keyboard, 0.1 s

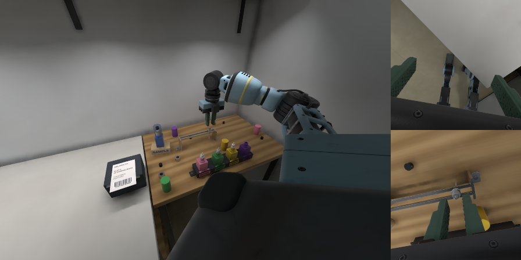R 75 344 566, -1 100 1, 92 0 39, 21. L -329 185 -36, 0 100 0, 54 0 84, 110. Head -57 34. Camera 457, 0 57 82, 100 0 0

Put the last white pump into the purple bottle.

R> f4
